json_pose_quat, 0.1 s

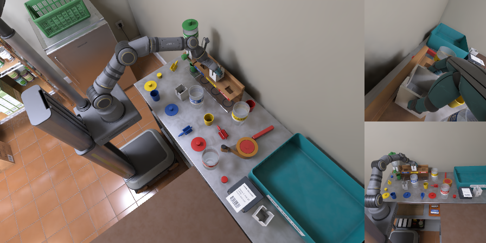R 646 -199 196, 37 -1 -93, -1 -100 1, 53, tips 13 7 105, 17 72 105, 3 73 105. Base. Camera 145 -754 1082, 17 42 -89, 81 -58 -12
{"arm": {"position": [0.646, -0.199, 0.196], "rotation": [0.006, 0.982, -0.006, 0.190], "gripper": 0.053, "thumb": [0.013, 0.007, 0.105], "index": [0.017, 0.072, 0.105], "middle": [0.003, 0.073, 0.105]}, "base": [0.000, 0.000, 0.000]}

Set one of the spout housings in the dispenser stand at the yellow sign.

{"arm": {"position": [0.647, -0.198, 0.186], "rotation": [0.005, 0.982, -0.006, 0.190], "gripper": 0.038, "thumb": [0.015, 0.028, 0.102], "index": [0.017, 0.059, 0.104], "middle": [0.003, 0.064, 0.104]}, "base": [0.000, 0.000, 0.001]}
